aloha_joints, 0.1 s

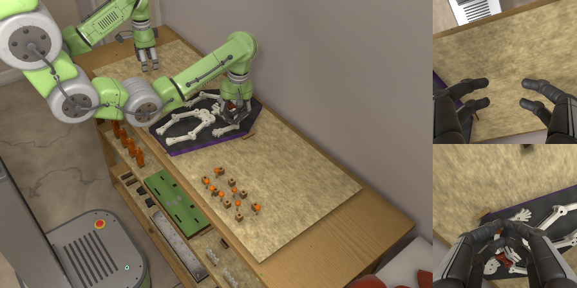R joints 5 15 32 61 126 143 -30, 566 -233 85, -3 4 -100, -86 51 5, 0, tips 18 -10 146, 18 2 144, -18 6 147, -18 -5 147. L joints -9 -8 47 77 112 157 14, 479 139 102, 0 0 -100, 29 96 0, 50, tips 19 33 132, 18 -33 132, -18 -33 132, -18 33 132. Torso joints 790. Base. Camera -20 -911 893, 42 55 -72, 80 -60 2
[-0.150, -0.147, 0.828, 1.350, 1.958, 2.734, 0.249, 0.39, 0.019, 0.033, 0.132, 0.018, -0.033, 0.132, -0.018, -0.033, 0.132, -0.018, 0.033, 0.132, 0.095, 0.265, 0.559, 1.069, 2.205, 2.494, -0.519, 0.00, 0.018, -0.010, 0.146, 0.018, 0.002, 0.144, -0.018, 0.006, 0.147, -0.018, -0.005, 0.147, 0.790, 0.000, 0.000, 0.000]

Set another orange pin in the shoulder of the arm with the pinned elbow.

[-0.150, -0.145, 0.826, 1.350, 1.959, 2.732, 0.250, 0.39, 0.019, 0.033, 0.133, 0.018, -0.033, 0.132, -0.018, -0.033, 0.132, -0.018, 0.033, 0.132, 0.171, 0.021, 0.744, 1.177, 2.121, 2.587, -0.793, 0.04, 0.018, -0.015, 0.146, 0.018, 0.011, 0.145, -0.018, 0.011, 0.145, -0.018, -0.010, 0.145, 0.790, 0.000, 0.000, 0.000]
